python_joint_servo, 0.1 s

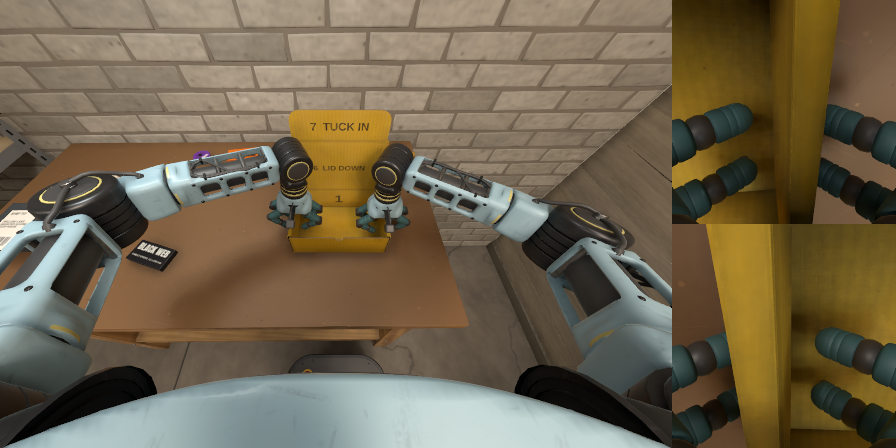R joints 65 33 -76 95 68 -94 -30, 477 -125 877, 0 -5 -100, 1 100 -5, 30, tips 19 -23 109, 19 24 109, -19 24 110, -19 -23 109. L joints 78 29 -90 92 76 -90 -27, 482 109 889, 0 11 -99, 1 99 11, 31, tips 19 23 109, 19 -24 110, -19 -24 110, -19 23 109. Torso joints 711. Base. Head 0 55. Camera 128 0 1400, 57 0 -82, 0 -100 0
right.servo_j([1.135, 0.574, -1.332, 1.656, 1.183, -1.635, -0.528])
right.gripper.move(0.030)
right.move_thumb(0.019, -0.023, 0.109)
right.move_index(0.019, 0.024, 0.109)
right.move_middle(-0.019, 0.024, 0.110)
right.move_ring(-0.019, -0.023, 0.109)
left.servo_j([1.353, 0.503, -1.568, 1.604, 1.321, -1.570, -0.472])
left.gripper.move(0.031)
left.move_thumb(0.019, 0.023, 0.109)
left.move_index(0.019, -0.024, 0.110)
left.move_middle(-0.019, -0.024, 0.110)
left.move_ring(-0.019, 0.023, 0.109)
torso.move(0.711)
base.move(0.000, 0.000, 0.000)
head.move(-0.002, 0.963)

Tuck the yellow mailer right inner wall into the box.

right.servo_j([1.211, 0.583, -1.271, 1.708, 1.261, -1.747, -0.504])
right.gripper.move(0.029)
right.move_index(0.019, 0.023, 0.109)
right.move_middle(-0.019, 0.023, 0.109)
left.servo_j([1.438, 0.519, -1.525, 1.650, 1.401, -1.658, -0.458])
left.gripper.move(0.030)
left.move_thumb(0.019, 0.024, 0.108)
left.move_index(0.019, -0.023, 0.109)
left.move_middle(-0.019, -0.023, 0.109)
left.move_ring(-0.019, 0.023, 0.108)
torso.move(0.712)
head.move(-0.005, 0.962)
